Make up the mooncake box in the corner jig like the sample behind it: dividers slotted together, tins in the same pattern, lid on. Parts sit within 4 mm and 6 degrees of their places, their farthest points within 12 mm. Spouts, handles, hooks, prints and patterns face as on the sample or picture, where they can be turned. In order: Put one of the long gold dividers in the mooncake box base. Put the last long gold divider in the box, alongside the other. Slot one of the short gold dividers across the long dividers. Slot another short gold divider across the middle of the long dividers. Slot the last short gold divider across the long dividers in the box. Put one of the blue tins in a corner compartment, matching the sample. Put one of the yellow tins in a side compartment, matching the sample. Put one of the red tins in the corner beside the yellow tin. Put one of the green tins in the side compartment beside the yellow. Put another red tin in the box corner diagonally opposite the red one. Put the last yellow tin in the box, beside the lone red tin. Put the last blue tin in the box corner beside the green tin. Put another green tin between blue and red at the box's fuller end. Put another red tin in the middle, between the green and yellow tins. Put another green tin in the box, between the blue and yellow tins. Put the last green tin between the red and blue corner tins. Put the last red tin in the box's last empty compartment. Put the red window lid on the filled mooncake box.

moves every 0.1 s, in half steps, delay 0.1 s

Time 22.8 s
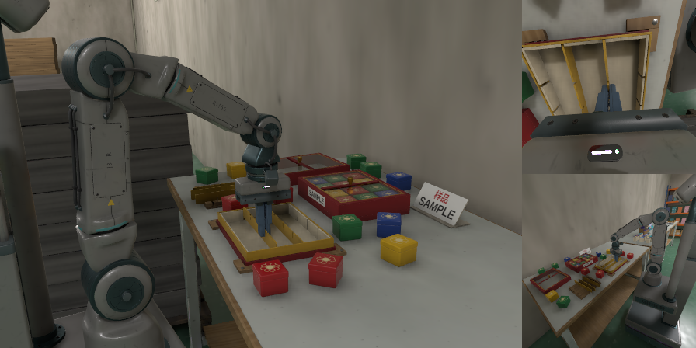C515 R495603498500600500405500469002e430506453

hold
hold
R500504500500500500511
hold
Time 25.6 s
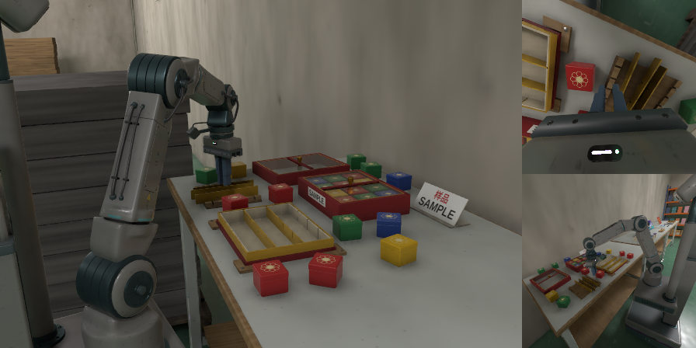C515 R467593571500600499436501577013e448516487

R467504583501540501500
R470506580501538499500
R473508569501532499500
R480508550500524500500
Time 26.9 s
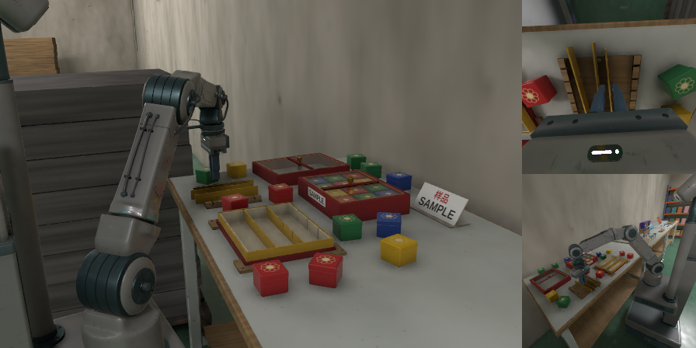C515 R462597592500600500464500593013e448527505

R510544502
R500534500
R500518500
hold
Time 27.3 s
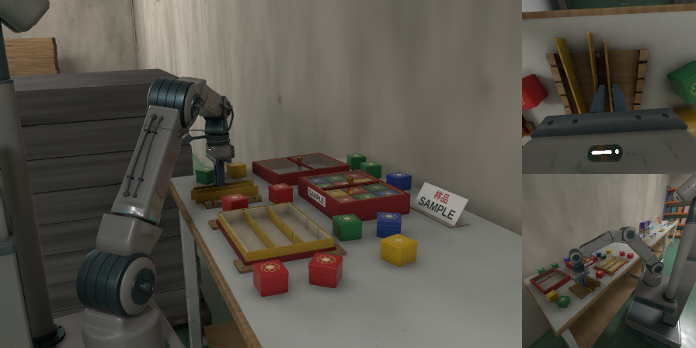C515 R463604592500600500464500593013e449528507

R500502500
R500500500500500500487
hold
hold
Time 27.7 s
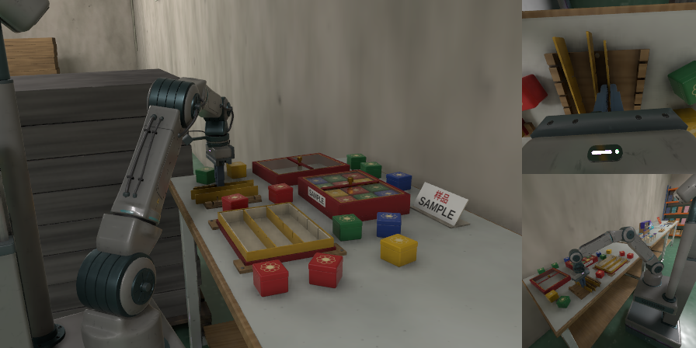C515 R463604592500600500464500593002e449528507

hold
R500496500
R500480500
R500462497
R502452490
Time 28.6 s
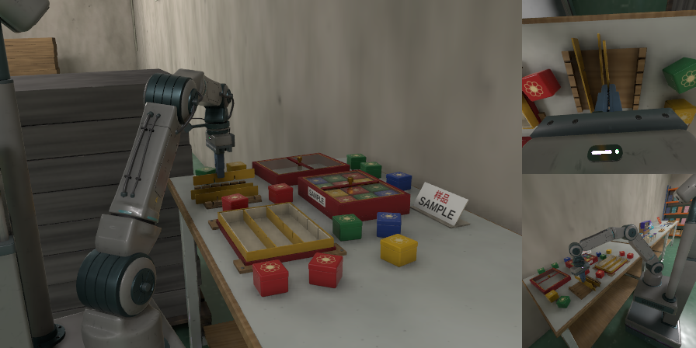C515 R466593586500600500465500594002e449522498

R546488398
R547492397499502499500
R546494395497504500500
R546496395
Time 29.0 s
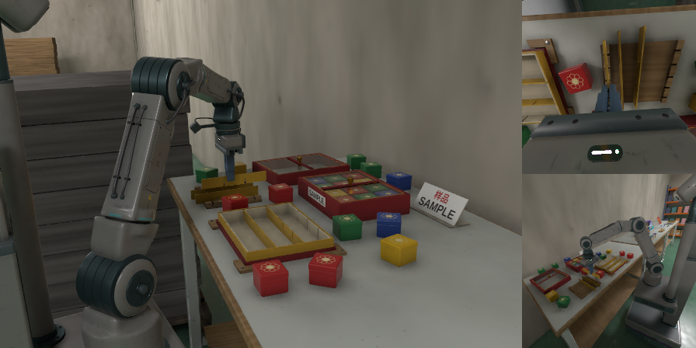C515 R475591565500600501466500594002e446514482

R547498394
R547500397500502500500
R546502398
R546504398499502499500
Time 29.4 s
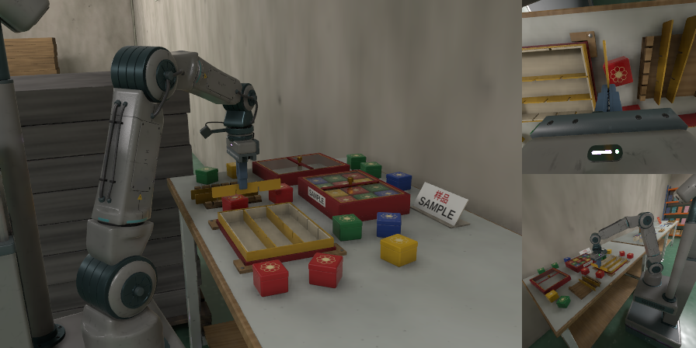C515 R484591544500600500467500595002e442509468

R544506405499502499500
R534510424
R523514448
R511516474
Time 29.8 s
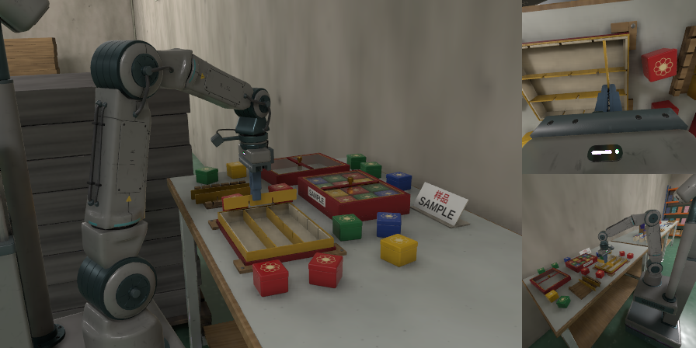C515 R492593526500600500469500595002e438507461

R505512490
hold
hold
hold
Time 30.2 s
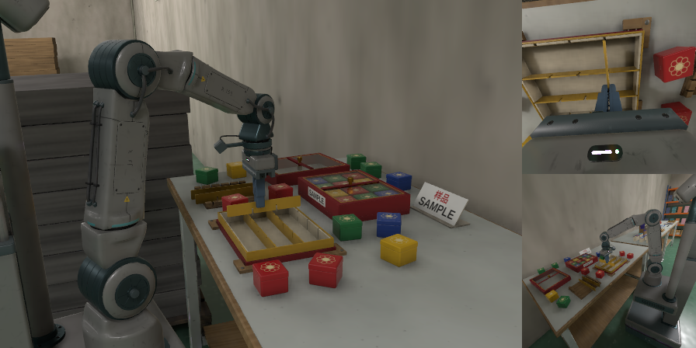C515 R493595524500600500468500595002e438507461

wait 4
R494508500500502500500
R490516498
R492518499
R497512500
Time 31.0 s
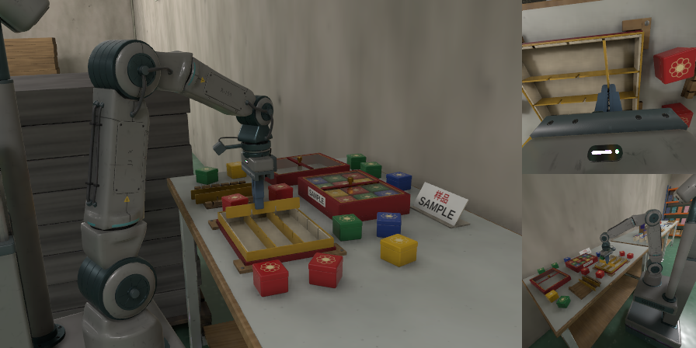C515 R492597524500600500469500595002e438507461

R501506499
R502504496
R503504492
R503504492500500500500
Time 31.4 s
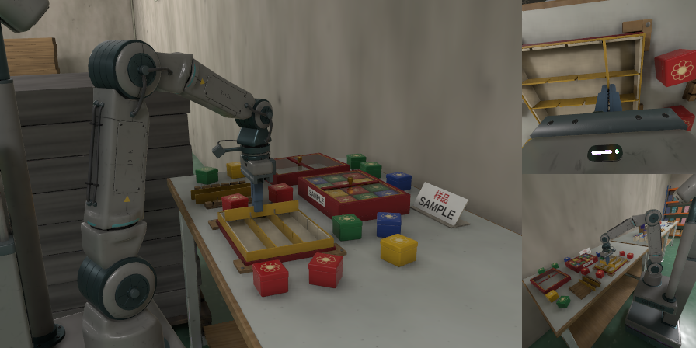C515 R492597524500600500469500595002e438507461

R502506496
R500508503
R498506504
hold
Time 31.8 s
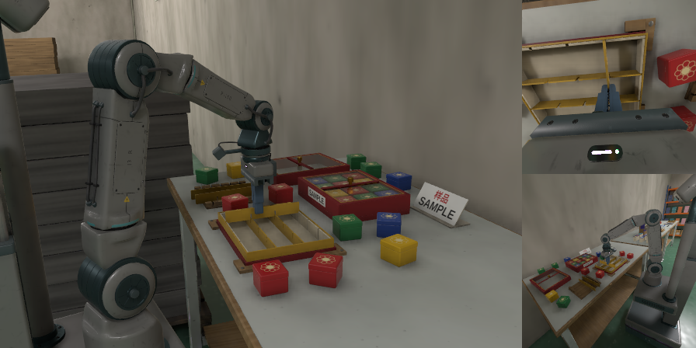C515 R492599523500600500469500595002e438508461

hold
R499514501
R500526500
R500534500
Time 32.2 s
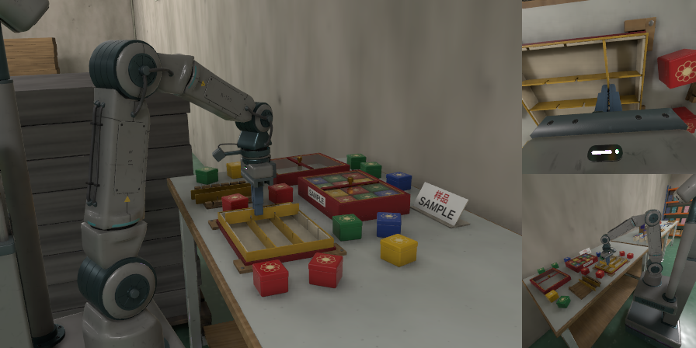C515 R492601524500600500469500595002e439508462

R500530500
R500520500
R500510500
hold
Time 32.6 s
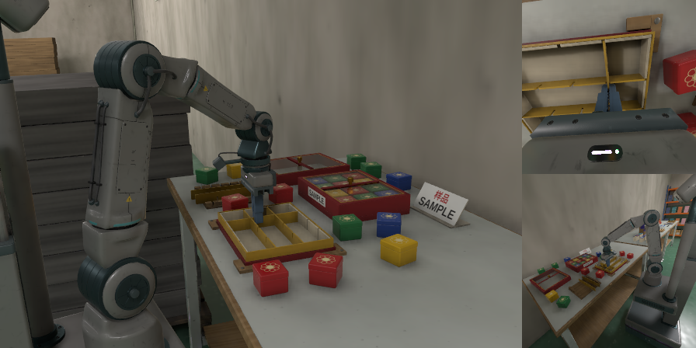C515 R492604523500600500469500595002e440508463

hold
R500506500500500500511
hold
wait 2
R503488500
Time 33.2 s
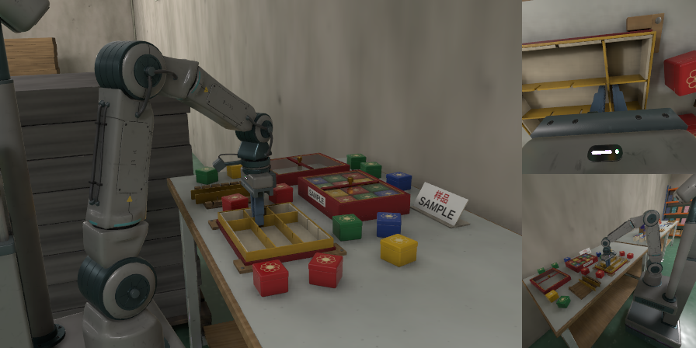C515 R492605523500600500469500595013e440508463

R503472500
R498460504
R492458512
R482464534500498500500
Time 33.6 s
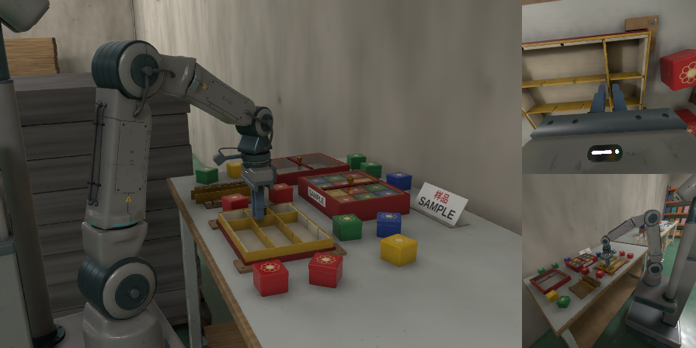C515 R492599524500600500469500595013e438508462

R470472559
R460482581499496501500
R455488591
R452492596500496500500
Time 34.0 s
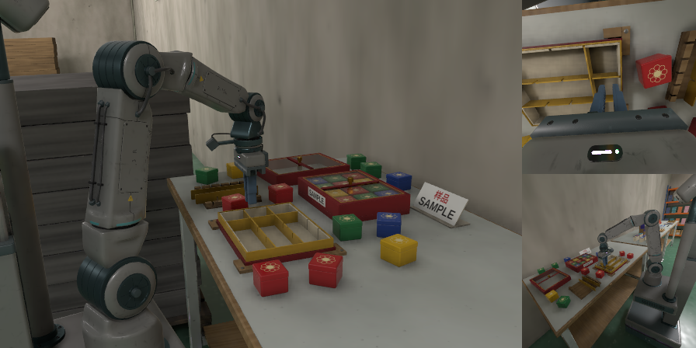C515 R485594537500600500467500595013e441509468

R450494598
R453496598503496500500
R452500596
R452502593501498501500
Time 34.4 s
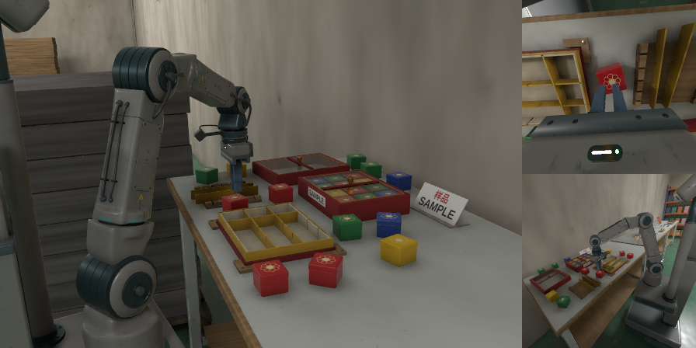C515 R476593557500600500465500594013e445513479

R455504588500498500500
R466508573500496500500
R474510552
R486510529
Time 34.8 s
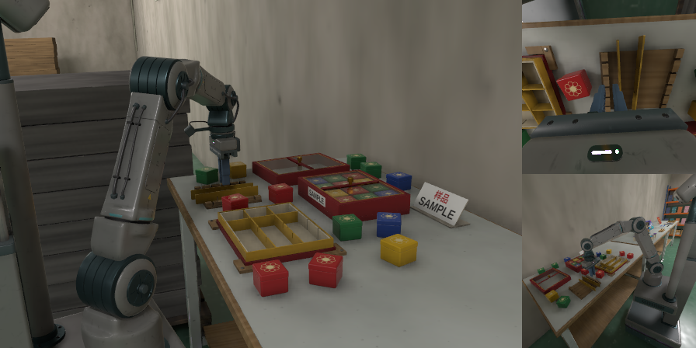C515 R468594574500600500463500593013e447518491

R494506511
hold
R500500500
hold
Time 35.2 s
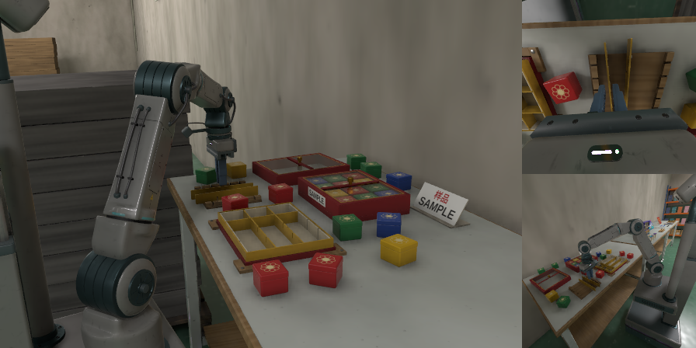C515 R466595576500600500463500593013e447518492

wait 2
R503514500
R503530500500498500500
R503542500
R501538501
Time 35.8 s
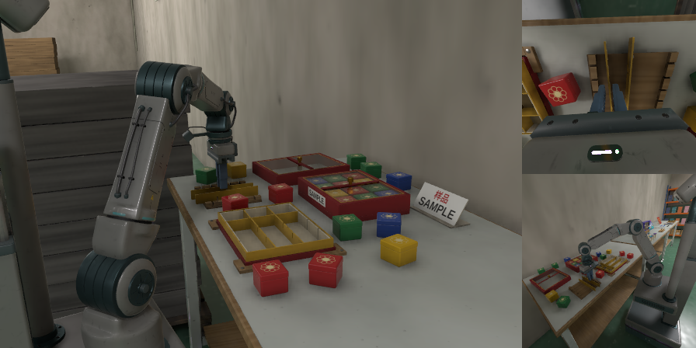C515 R467600576500600500463500593013e448519493

R500526500
R500512500
hold
hold
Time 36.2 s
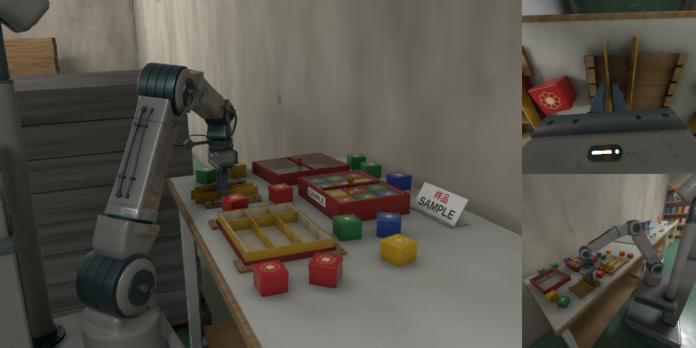C515 R467604576500600500462500593013e449520494

R500500500500500500487
hold
hold
hold
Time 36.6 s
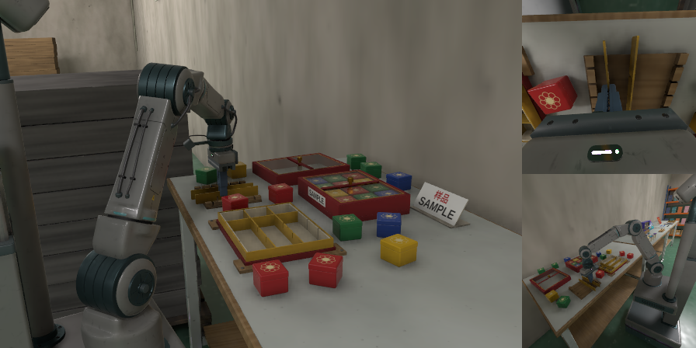C515 R467604576500600500462500593002e449520494

R500496500
R501480499
R501462499
R503454492
R508456482
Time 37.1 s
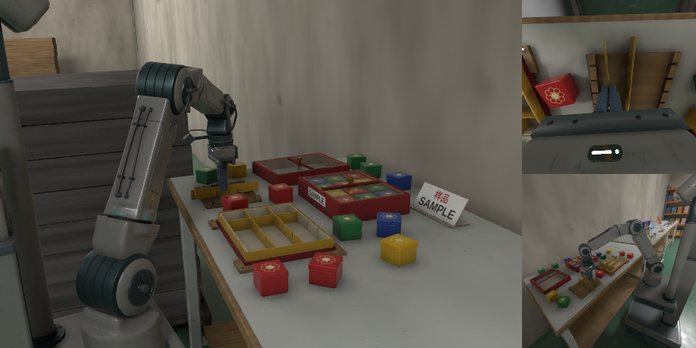C515 R467598576500600500463500593002e448519492

R520464456500502500500
R534474430
R544484408500504500500
R548488401
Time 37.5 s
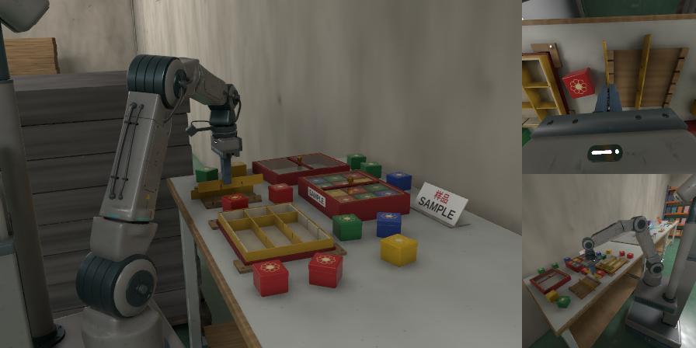C515 R473592563500600500464500593002e446513482

R550492397
R550494397497502500500
R550496397499504499500
R549498398500504500500
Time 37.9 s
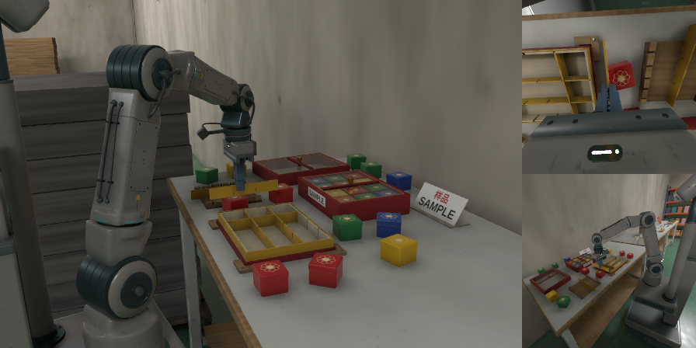C515 R483591542500600500466500594002e441509468

R549500398500504500500
R549502398
R548504401497502500500
R545506406499504499500
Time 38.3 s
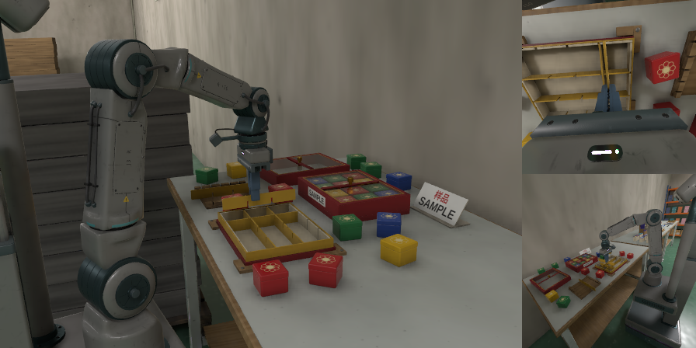C515 R492591521500600500467500595002e436507459

R536512426
R523514448
R514514474
R506512492
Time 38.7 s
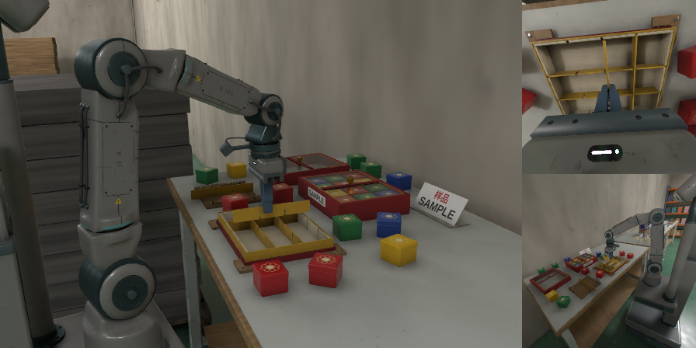C515 R498594510500600500469500595002e434507455

hold
hold
hold
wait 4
R493508498
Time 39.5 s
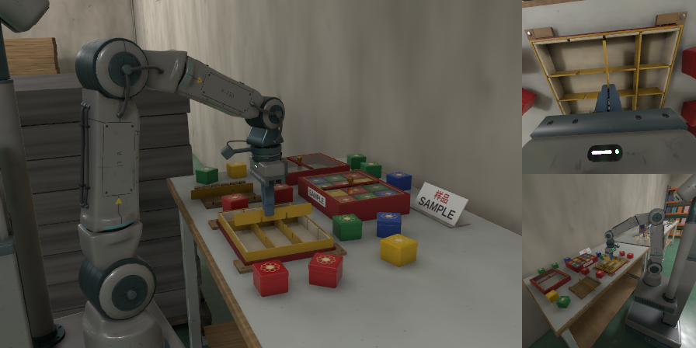C515 R498595510501600500469500595002e434507456

R487516498
R487516498
R494510500501500501500
R500506497
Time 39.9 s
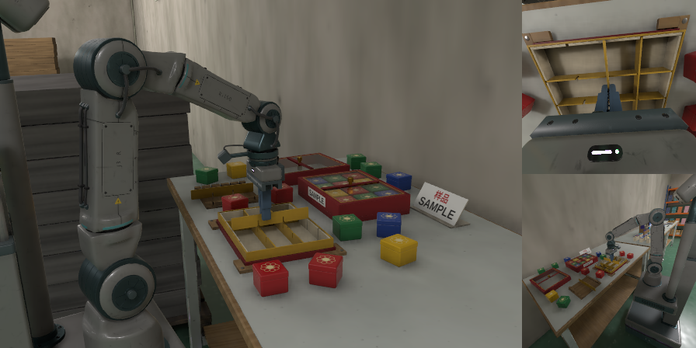C515 R496597509500600500469500595002e434507455

R503504495
R503502492
R503504492
R501506499
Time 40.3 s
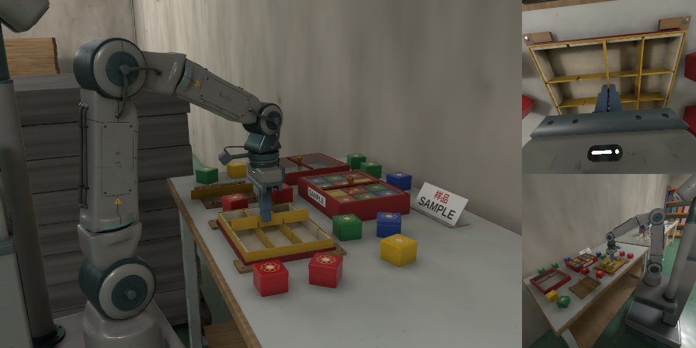C515 R496598508500600501469499595002e434507455

R500508503
hold
R500502503
hold
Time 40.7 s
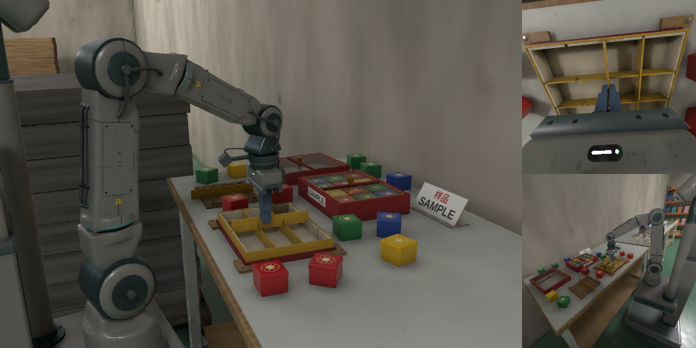C515 R496599509500600500469500595002e434507456

hold
R500512500
R500524500
R500532500
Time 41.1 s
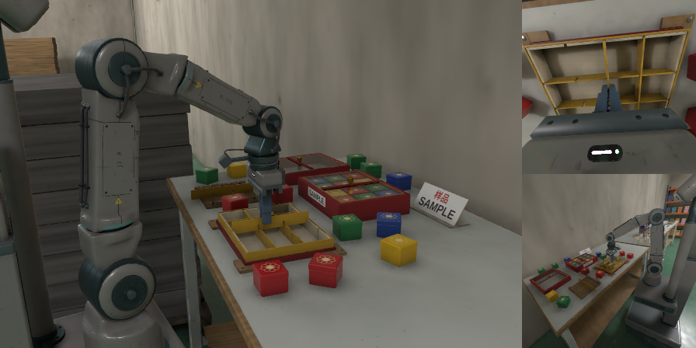C515 R496601509500600501469499595002e435507456

R500532500
R500524500499500501500
hold
hold
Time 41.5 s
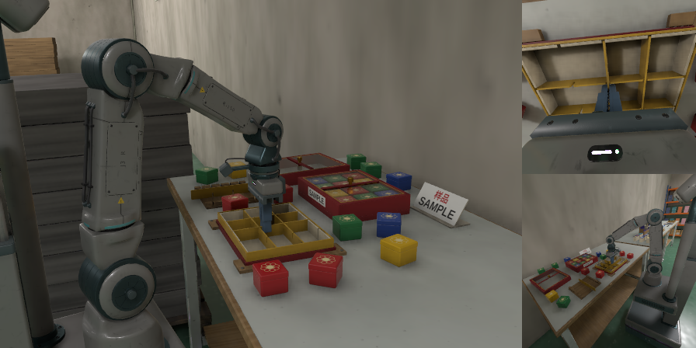C515 R496604509499600500469500595002e436507457

R500504500501500499511
hold
hold
hold
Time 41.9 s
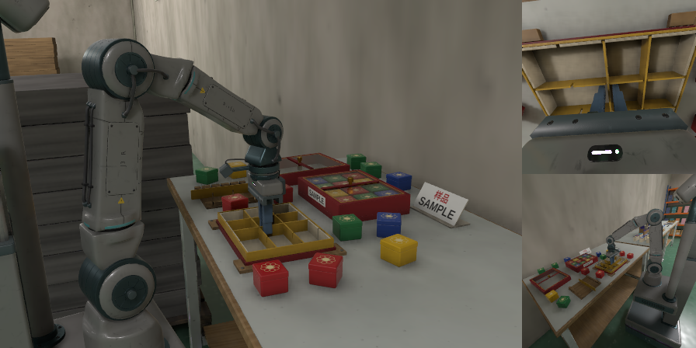C515 R496605509500600500469500595013e436507457

hold
R500486500
R500468500
R495458507
R490460519
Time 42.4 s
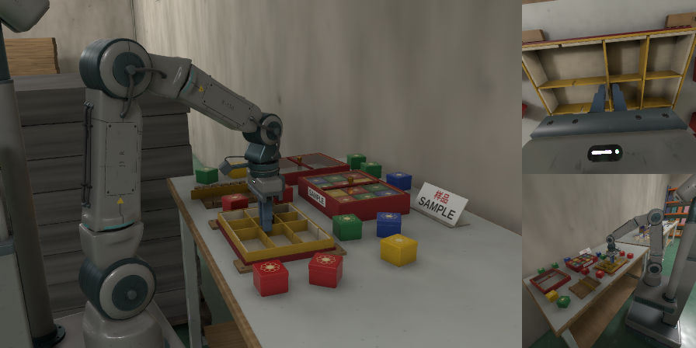C515 R496601509500600501469499595013e434507456

R477470547
R465478572
R454484589
R450488598
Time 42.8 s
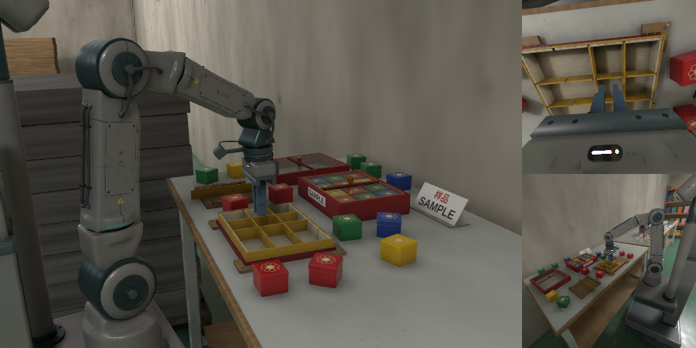C515 R491595520500600500469500595013e435507459

R450492600
R450494600
R450496598
R449496599
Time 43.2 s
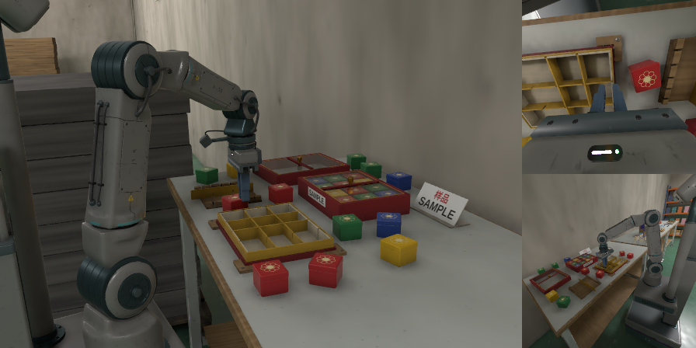C515 R481593540500600500469500595013e440509468

R450498600
R450500600
R449502599
R450502598
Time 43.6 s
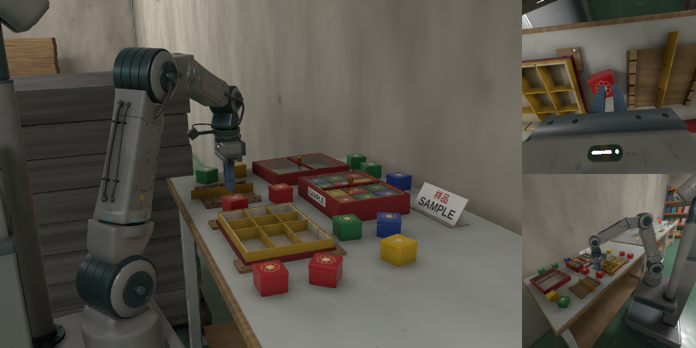C515 R471593561500600500469500595013e445513481

R453504595
R456506590
R465508572
R476510548
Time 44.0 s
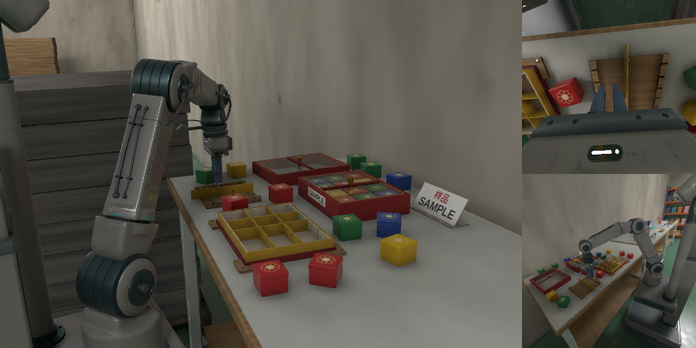C515 R461594580500600500469500595013e447520495

R489508523
hold
R499500501
hold
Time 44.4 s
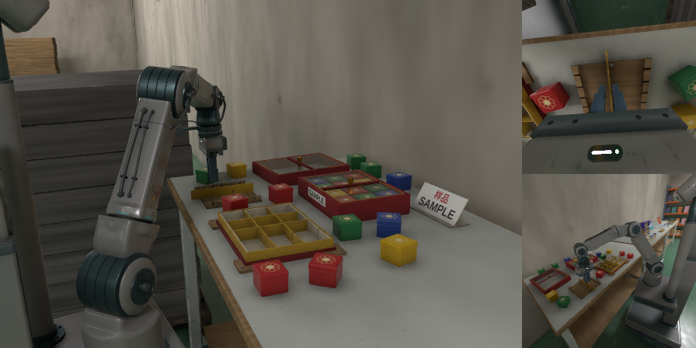C515 R459595584501600500469500595013e447522498

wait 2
R514510504
R524522508
R521536508
R508540503
